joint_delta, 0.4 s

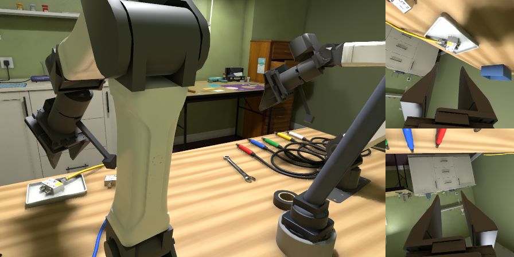R joints -2 -42 136 31 75 -9, 325 -270 173, 81 24 -54, -27 96 1, 41. L joints -1 -11 125 24 100 18, 409 325 106, 65 19 -74, -36 93 -7, 44. Camera -194 421 363, 76 -58 -31, -60 -80 2

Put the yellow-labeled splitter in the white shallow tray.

L501404526507501502500
